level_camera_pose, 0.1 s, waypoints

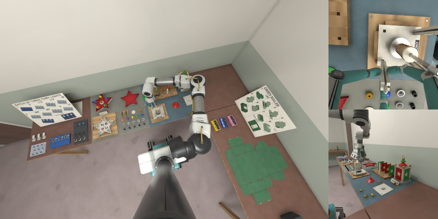R -122 1003 426, 0 100 -2, -19 -1 -98, 12, tips 0 -10 199, 12 7 199, -11 7 199. Base. Camera 1140, 0 93 36, 100 0 0
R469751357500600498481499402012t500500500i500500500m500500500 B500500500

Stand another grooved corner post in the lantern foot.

R469751357501600497486498401000t500506498i489494496m511496496
